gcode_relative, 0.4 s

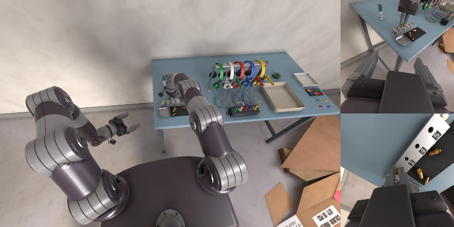R 633 -130 59, 10 1 -99, -75 -65 -8, 14. L 444 137 149, 56 -69 -45, -79 -62 -3, 94. Camera 12 -12 847, 53 -10 -84, -18 -98 0

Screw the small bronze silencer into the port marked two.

T1 G91 G1 X0.3 Y0.6 Z-0.8 A-4.6 B1.7 C49.0 S14.2
